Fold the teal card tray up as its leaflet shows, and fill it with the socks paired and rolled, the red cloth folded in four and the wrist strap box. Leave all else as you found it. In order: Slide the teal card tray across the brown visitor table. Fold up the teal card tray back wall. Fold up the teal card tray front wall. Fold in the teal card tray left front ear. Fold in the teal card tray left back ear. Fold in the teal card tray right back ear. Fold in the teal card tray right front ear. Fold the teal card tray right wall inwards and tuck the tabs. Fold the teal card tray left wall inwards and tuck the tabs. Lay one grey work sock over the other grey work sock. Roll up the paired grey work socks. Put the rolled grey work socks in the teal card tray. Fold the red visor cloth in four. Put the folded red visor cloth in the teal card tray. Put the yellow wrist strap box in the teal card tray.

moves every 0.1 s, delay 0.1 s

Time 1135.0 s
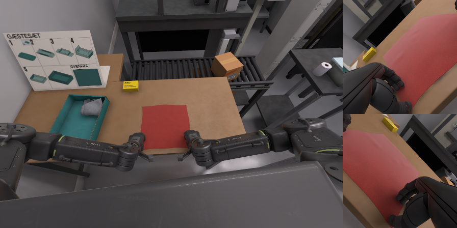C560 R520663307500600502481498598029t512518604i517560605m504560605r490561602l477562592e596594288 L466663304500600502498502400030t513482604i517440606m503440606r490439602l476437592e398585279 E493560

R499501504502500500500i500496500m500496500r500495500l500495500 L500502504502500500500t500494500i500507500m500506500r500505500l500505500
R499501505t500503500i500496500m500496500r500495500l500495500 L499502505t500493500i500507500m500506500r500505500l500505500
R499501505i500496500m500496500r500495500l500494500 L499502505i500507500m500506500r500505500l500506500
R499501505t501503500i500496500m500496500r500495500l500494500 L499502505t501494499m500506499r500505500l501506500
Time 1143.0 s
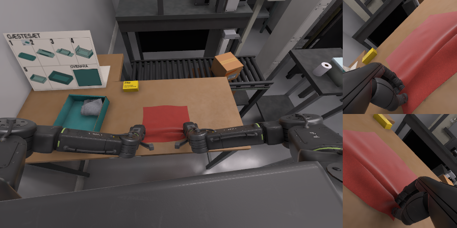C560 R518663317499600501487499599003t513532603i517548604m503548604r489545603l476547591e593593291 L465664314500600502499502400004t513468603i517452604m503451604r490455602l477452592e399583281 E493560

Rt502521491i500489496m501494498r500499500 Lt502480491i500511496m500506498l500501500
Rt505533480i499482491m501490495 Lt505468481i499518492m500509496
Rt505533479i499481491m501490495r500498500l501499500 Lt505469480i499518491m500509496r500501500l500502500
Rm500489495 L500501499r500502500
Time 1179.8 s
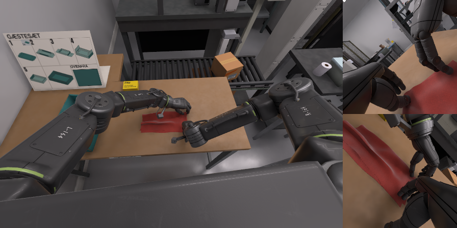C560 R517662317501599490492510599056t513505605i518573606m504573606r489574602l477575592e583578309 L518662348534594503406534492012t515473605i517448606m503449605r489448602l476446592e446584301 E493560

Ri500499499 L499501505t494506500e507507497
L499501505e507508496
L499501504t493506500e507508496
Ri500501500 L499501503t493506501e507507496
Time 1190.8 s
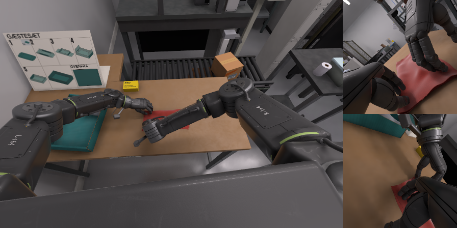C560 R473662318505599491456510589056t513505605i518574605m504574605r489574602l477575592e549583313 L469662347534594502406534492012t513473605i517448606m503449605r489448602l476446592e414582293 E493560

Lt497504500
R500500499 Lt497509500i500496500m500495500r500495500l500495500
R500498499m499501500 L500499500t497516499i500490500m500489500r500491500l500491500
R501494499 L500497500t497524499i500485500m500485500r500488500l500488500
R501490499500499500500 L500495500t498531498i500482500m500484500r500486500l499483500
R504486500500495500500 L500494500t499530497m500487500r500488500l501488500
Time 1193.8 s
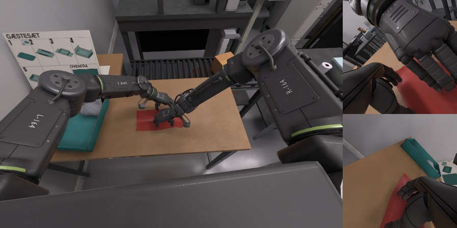C561 R492658327499600500400499496056t513505605i518574605m504574605r489574602l477575592e558555321 L490658350502600500400502495056t512496605i517427606m503426605r489426602l477425592e432569305 E493560

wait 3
L499499498
R499500498
hold
hold
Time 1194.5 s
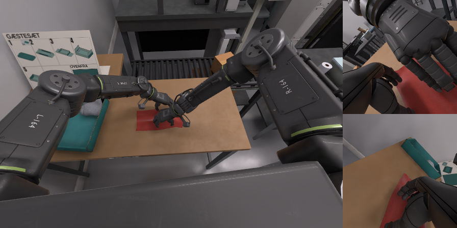C561 R492658327499600500400499496056t513505605i518574605m504574605r489574602l477575592e558554321 L490658350502600500400502496056t512496605i517427606m503426605r489426602l477425592e432569305 E493560

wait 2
R497501500 L497500499
R493502501500499500500 L493501499500499501500e495506497
R488503503500498500500 L487503500500498501500e491509495
R484504505500497500500 L483505500500497500500
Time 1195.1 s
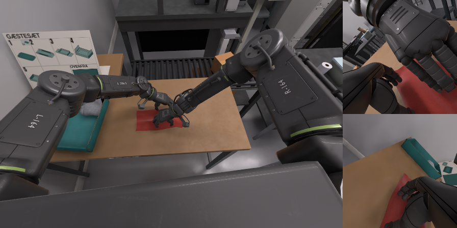C561 R491659327499600500400499495056t513505605i518574605m504574605r489574602l477575592e557555321 L490658350502600500400502495056t512496605i517427606m503426605r489426602l477425592e431569304 E493560

R482505505500497500500 L481506500500497500500
R482506505500497500500 L482507500500497500500
R486507504 L486508500
R492508502 L492508499
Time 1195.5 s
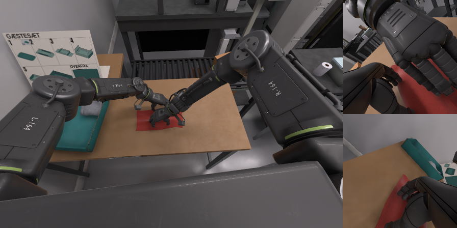C561 R486660329499600500400499492056t513505605i518574605m504574605r489574602l477575592e550556322 L485660351502600500400501492056t512496605i517427606m503426605r489426602l477425592e428571303 E493560

R497508501 L496507499
R499507499 L499506499r500501500l500501500
R500505499 L500505499t500493500i500503500m500502500r500505500l500505500
R500503499 Lt501486500i500507500m500504500l500504500
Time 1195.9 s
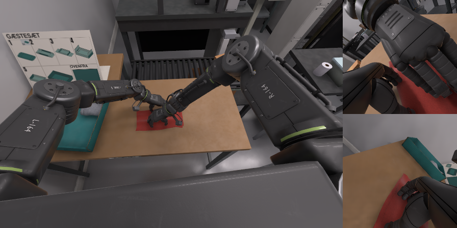C561 R484663329499600500400499491056t513505605i518574605m504574605r489574602l477575592e547558321 L482663351501600500400501492056t512496605i517427606m503426605r489426602l477426592e428573302 E493560

L500502499t501483499i500509500m500505500r500504500l499502499
Lt501487499m500505500r500504500l499501498
Rt500501500 Li500506499m500507499r500507500l499505498
Rt500502500m500501500 Lm500507499r500509500l500507499
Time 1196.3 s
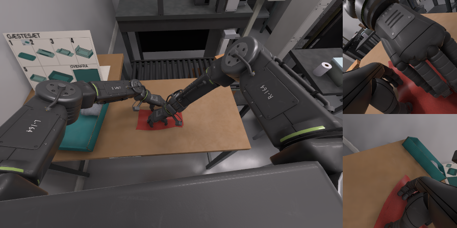C560 R484663330499600500400499491057t512504605i518574605m504573605r489574602l477575592e547558322 L482663351501600500400501491037t513483604i517435606m503431605r489432602l477432593e428574303 E493560

Ri499500500 Lt500499500m500505500r500508500l500507500
Lt500501500m500503500r500506500
Rt500503500i500498500m500498501r500497500l500498500 Ll500503500
R501503499500500501500t500508500i500492500m500495500r500495500l500493500 Lm500501500r500502500l500502500
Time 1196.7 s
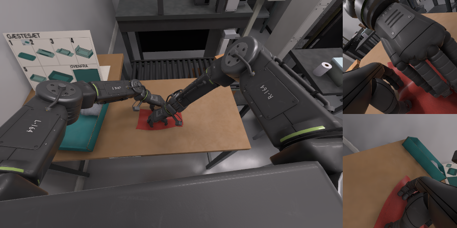C560 R484663330499600500400499491057t512504605i518574605m503573605r489574602l477575592e547558322 L482663351501600500400501491031t513481604i517438605m503437605r489440602l477439592e428574302 E493560

Rt500511500i500490500l500492500 Lt500502501
R501503499t500506500i500496500m500495500r500495500 Li500500501
Ri500495500m500495500r500495500l499499499 Lr500501500
Rt501505500m500495500l499500500 Li500501500m500501500l500501500
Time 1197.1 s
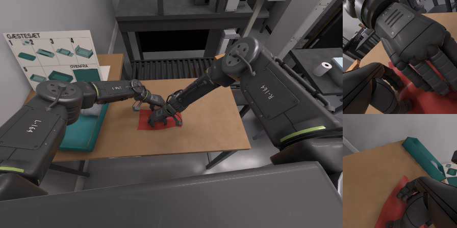C560 R484663330499600500400499492047t512508604i518567606m503568605r489569602l477566592e547559322 L482663351501600500400501491031t513482604i517438605m503439605r489443602l477442592e428574303 E493560

Rr500497500 Lt500501500r500502500l500502500
Lm500502501
Rt501505500
Rt501502500i500499500l500499500 Lm500501500
Rt501516498i500491498m500496499r500494500l501494500
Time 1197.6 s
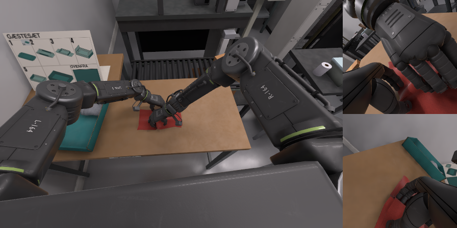C560 R484663330499600500400499491042t512510604i518565606m503564605r489564602l476566592e547559322 L482663351501600500400501491029t513482604i517440605m504440605r489445602l477443592e428574303 E493560

Rt503531492i500483496m500492498
Rt504537488i500480495m500490497l500495500
Rt503523492i500487497m500491498r500494500l500494500
Rt500502501i500496500m500495501r500493500l500493500
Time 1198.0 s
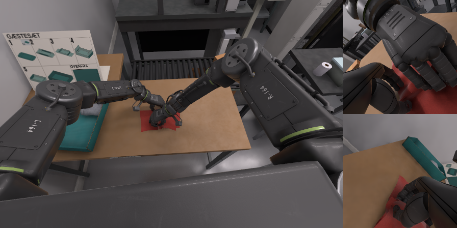C560 R484664330499600500400499491001t515538598i518550602m504555602r489558602l477560592e547559321 L482663351501600500400501491029t513482604i517440605m504441605r489445602l477444592e428574302 E493560

Rt499494504i499499501r500493500l500493500
Rt499493504r500494500l500494499
Rt499493503i500500501m500499501r500495500l500495500
Rt499494502r500496500l500496500
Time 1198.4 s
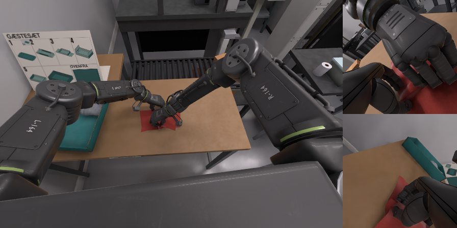C560 R484663330498600500400498491004t514533601i517549603m504551603r489550603l477552592e547559321 L482663351501600500400501491029t513482604i517440605m504441605r489445602l477444592e428574302 E493560

Rt499494502i500502502
Rm500500501r500498500
Rt500495501i500502501l500499500
Rt500496501m500499501r500498500l500498500
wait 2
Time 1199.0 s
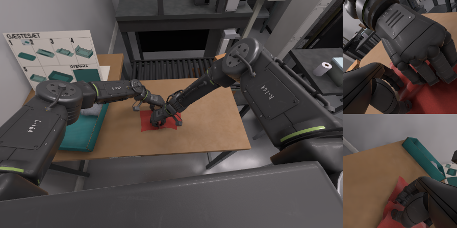C560 R484663330498600500400498491009t513528603i517548604m504550605r489546603l477548592e547559321 L482663351501600500400501491029t513482604i517440605m504441605r489445602l477444592e428574302 E493560

Rt500497501
R501501500t500496501i500502501m500501500r500501500l500501500 L500501499
R501500499t500493501i500507501m500506501r500507500l499507501 L500499499t499503500i500498500m500498500r500496500l500496500
R501498499t500488501i500514501m500513501r500516500l498514501 L500497499t499504500i500496500m500495500r500491500l500491500
R501497499t499486501i500516501m500515501r500518500l500515500 L500496499t500505500i500495500m500494500r500490500l500489500
R501496499t500488501i500514500m500513500l501514499 Lt500505500r500492500
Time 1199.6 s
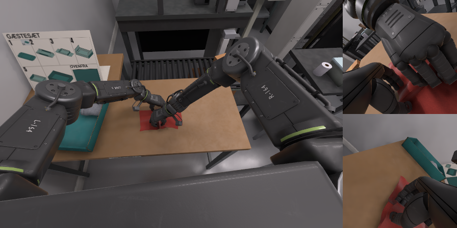C561 R484663330498600500400498491023t513521604i517557605m504557605r489556603l475556593e547559321 L482663351501600500400501491034t513484604i517437605m503438605r489440602l477438592e428574302 E493560

R501495499t500491501i500509500m500509500r500507499l502508499 L501495498t500503500
R500494499t500497500i500502500m500503500l501505499 L501495498
R500494499m500499500 L501494498
R500493499t500502500i500498500 L500493499
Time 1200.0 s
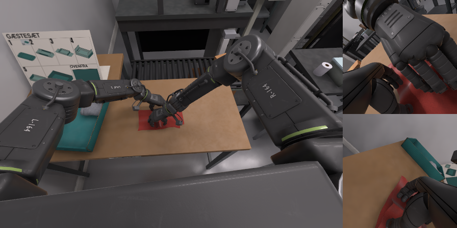C561 R484662330498600500400498491044t513511605i517568605m503568605r489565602l477567592e548557321 L483662351501600500400501492040t513487604i517434605m503434605r489434602l477432592e427573302 E493560

R500492499 L500491499
R500491499 L500490499
L500492499
L500495498
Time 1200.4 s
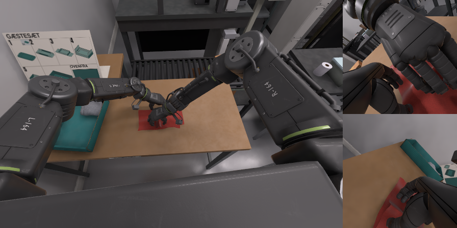C561 R484659330498600500400498491040t513513605i517566605m504566605r489566602l477568592e548556321 L483659351501600500400501491041t513488604i517434605m503434605r489434602l477432592e426571302 E493560

hold
hold
hold
R504498499500500503500 L495497498501500497500
R508497500500500506500 L489495496501500493500
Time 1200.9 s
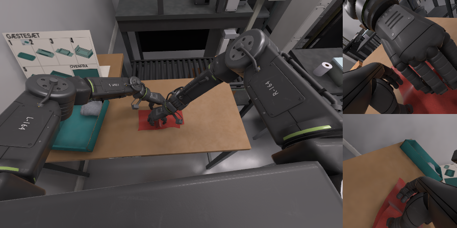C561 R484659330498600500400498491040t513513605i517566605m504566605r489566602l477568592e548555322 L482659351501600500400501492041t513488604i517434605m503434605r489434602l477432592e426570303 E493560

R513496500499500510500 L479492494501500488500
R517494502499500513500 L472490492501500484500
R520494502499500516500 L467490489502500482500
R521494503499500516500 L468491485502500482500
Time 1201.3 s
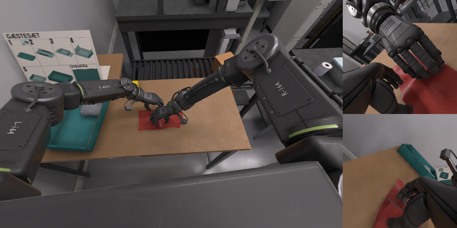C561 R486658330491600499401491491040t513513605i517566605m504566605r489566602l477568592e556558321 L478657350511599501401511492041t513488604i517434605m503434605r489434602l477432592e419572299 E493560

R520497503499500514500 L476495479502499486500
R518500503499500511500 L486500473
R515504502 L494505468
R512506502 L499507466500500498500
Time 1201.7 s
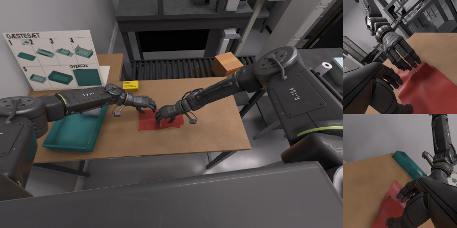C561 R492657331475597498404475492040t513513605i517566605m504566605r489566602l477568592e569563318 L470655344526596503404527491041t513488604i517434605m503434605r489434602l477432592e407576292 E493560

R509507502 L501509467
R507507501 L501509471
R504507500 L501509479
R503507499 L501509487
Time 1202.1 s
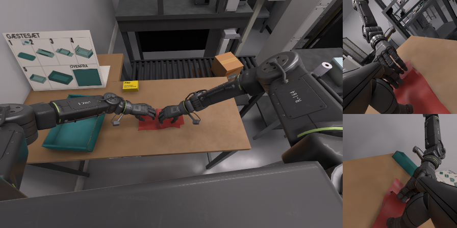C561 R495659332473596497404473492040t513513605i517566605m504566605r489566602l477568592e571566317 L470658334527596503404528491041t513488604i517434605m503434605r489434602l477432592e402577287 E493560

R501506499 L501508493
R501506499 L501507496
L501505497
R500503499 L500504498
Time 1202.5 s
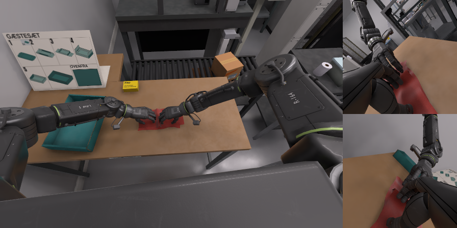C561 R495661332473596497404473492040t513513605i517566605m504566605r489566602l477568592e571567317 L471660332528596503404528491041t513488604i517434605m503434605r489434602l477432592e401578286 E493560

R500502499
hold
Rt500499500 Lt500500501
hold
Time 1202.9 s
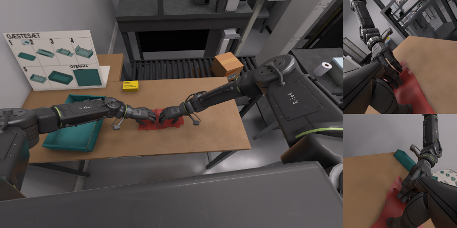C560 R495661332473596498404473492040t513514605i517566605m504566605r489566602l477568592e570568317 L471661332528596503404528492040t512487604i517434605m503434605r489434602l477432592e402579286 E493560

Lt501500501
hold
Rt500498500
hold
R501501499 L501501499
R503501500
R505501500t499498500
R506501501
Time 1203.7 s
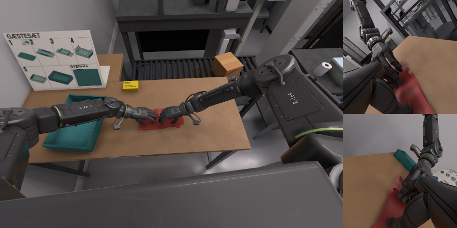C560 R495661332473596498404473492039t513514604i517566605m504566605r489566602l477568592e571568317 L471661332527596503404527491039t513486605i517434605m503434605r489434602l477432592e402579286 E493560

R507501501
R507501502t499496501 Lt501502500
R508501502
R508501502t500495501
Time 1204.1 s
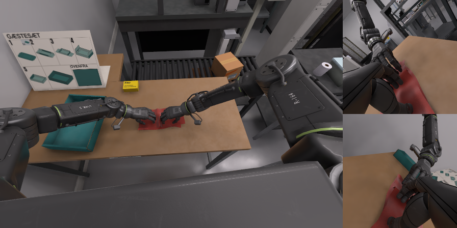C560 R497661333473596497404473492038t512515604i517566605m504566605r489566602l477568592e571568317 L471661332527596503404527491040t513487605i517434605m503434605r489434602l477432592e402579286 E493560

R508501502
R508501502t500494500
R507501501t500493500e506504497
R506501501
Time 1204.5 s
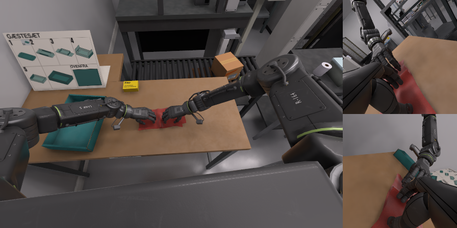C560 R499661334473596497404473491038t513515604i517566605m504566605r489566602l477568592e572567317 L471661332527596503404528492039t513486604i517434605m503434605r489434602l477432592e402579286 E493560

Lt500502500
Rt500493500
hold
Lt500503500
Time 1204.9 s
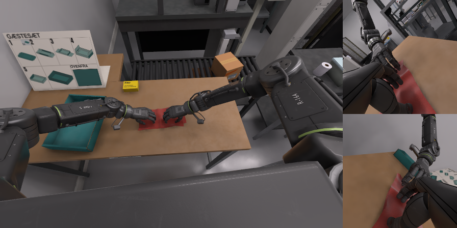C560 R500661334473596497404473491040t513514604i517566605m504566605r489566602l477568592e574568316 L471661332527596503404528492039t513486604i517434605m503434605r489434602l477432592e402579286 E493560

Rt500493501
hold
Rt500493501
R502502500
R503502500t500492500 Lt500504500
R505502501
R506502502 Lt500504501
R507501502t499491500
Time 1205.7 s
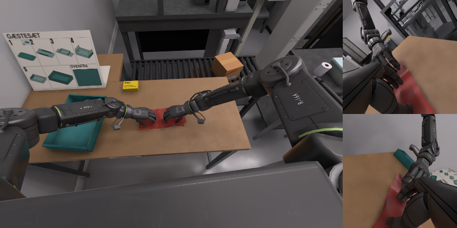C560 R501661334473596497404473491039t513514604i517566605m504566605r489566602l477568592e574568316 L471661332528596503404528492040t513487604i517434605m503434605r489434602l477432592e402579286 E493560

R508501502
R508501502t499491500
R508501502
R507502502e505505497
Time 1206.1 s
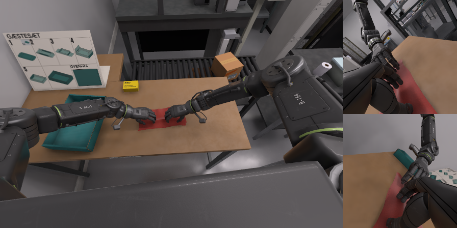C560 R502661335473596497404473492041t513513604i517566605m504566605r489566602l477568592e575567316 L471661332527596503404528492040t513486605i517434605m503434605r489434602l477432592e402579286 E493560

hold
R504502501
hold
Lt501505500
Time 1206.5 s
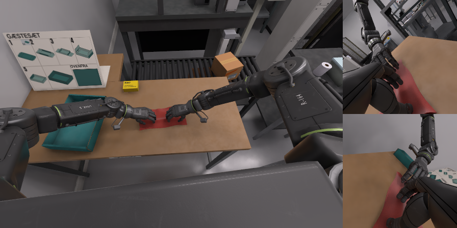C560 R504661335473596497404473492041t513513604i517566605m504566605r489566602l477568592e576568316 L471661332527596503404528492039t512486605i517434605m503434605r489434602l477432592e402579286 E493560

hold
Rt498493500
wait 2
R501500499 L500499499t500505500
R501497499t498492501 L500497499
R501494500 L500494499
R501491500 L500491499
R501489499t499497500 L500488499t500499500
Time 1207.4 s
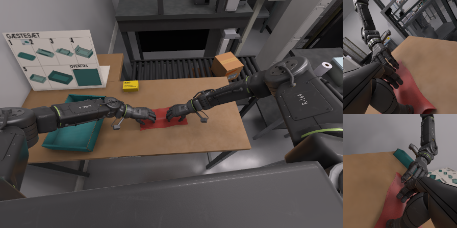C561 R504660335473596497404473492045t512509605i517566605m504566605r489566602l477568592e577567315 L471661332528596503404528491043t513490605i517434605m503434605r489434602l477432592e401579286 E493560

R501488498t501504500 L500487499t500497500
R500489498t501507499 L500489499t500496500
R500491499 L500491499
hold
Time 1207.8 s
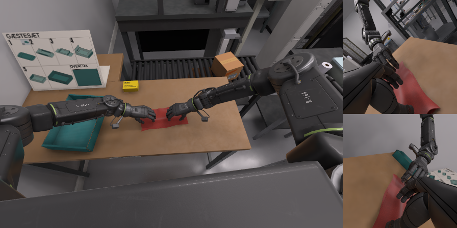C561 R504658335473596498404473492046t511507605i517566605m504566605r489566602l477568592e578565315 L471657332528596503404528491042t513489605i517434605m503434605r489434602l477432592e400576286 E493560

hold
R500498500
hold
hold
hold
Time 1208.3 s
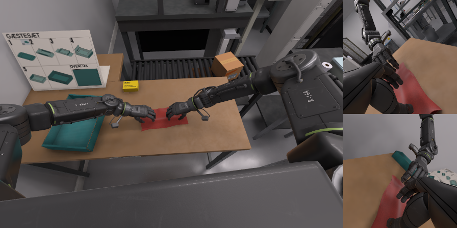C561 R504656335473596497404473492041t512513604i517566605m504566605r489566602l477568592e578564315 L471656332528596503404528491040t513487605i517434605m503434605r489434602l477432592e399575286 E493560

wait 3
R501499499
hold
hold
R500499497501499499500t500494500i500506500m500506500r500506500l500506500 L500499504500500501500t500506500i500494500m500494500r500494500l500494500
R500499495501498497500t500492500i500508500m500508500r500508500l501506501 L500499509500499502500t500508500i500492500m500492500r500492500l501495500
R498498492501496494500 L500498518500498503500
R497498489501494492500 L500498524499496505500
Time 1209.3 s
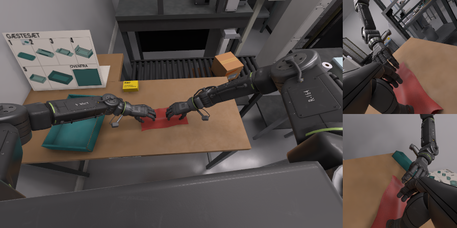C561 R504656335474596498404474491049t512509604i517570605m503570605r489570602l477573592e578563316 L471656333527596503404527491049t513491605i517430605m503430605r489429602l477427592e400575286 E493560

R493498488501494491500l500502500 L500497529499496505500
R490499490501495491500 L501497531499495506500
R486499492501496491500 L503497530500496506500
R484500495501498492500 L506498529500496507500
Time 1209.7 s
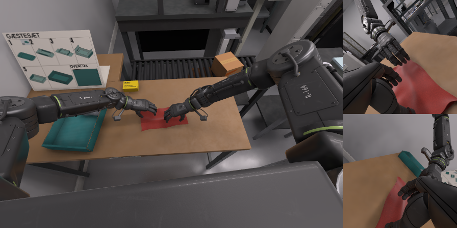C561 R503655332482598498403482485056t512505604i517574605m503574605r489574602l477575592e574558318 L470655341522597502403522487056t513495605i517427605m503426605r489426602l478427592e404574291 E493560

R483501497501499493500 L513499524500497507500
R482502497501500494500 L520500518499498508500
R483502498501500494500 L526501513499499508500
R483503498502500495500 L528501510499499508500
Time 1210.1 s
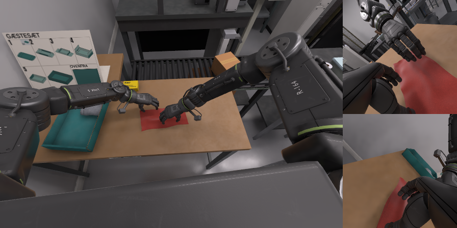C561 R498656331490599498402490483056t512505604i517574605m503574605r489574602l478574592e566556320 L473656349515599502403516484056t513495605i517427605m503426605r489426602l478427592e412572296 E493560

R485504498501500495500 L528503508500500508500
R487506499501500496500 L527504506500500507500
R490507500501500497500 L523507503500500506500
R491507500501500497500 L519508501500500505500
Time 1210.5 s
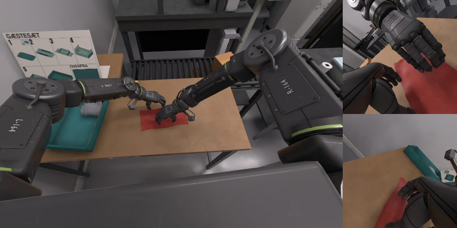C561 R493657331495600499402495483056t512505604i517574605m503574605r489574602l478574592e558555321 L481657352507600501402507483056t513495605i517427605m503426605r489426602l478427592e421570301 E493560

R493506500 L514509498500500504500
R495505500 L510507498
Re498505499
L503502498500500501500
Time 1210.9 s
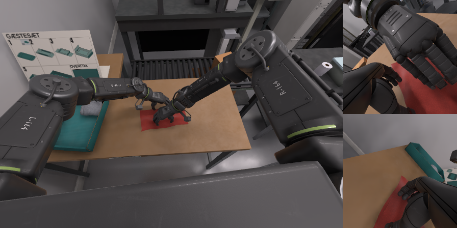C561 R491659331498600500401497483056t512505604i517574605m503574605r489574602l478574592e554556321 L486659352503600501401503483056t513495605i517427605m503426605r489426602l478427592e427571303 E493560

hold
R500500499
hold
hold
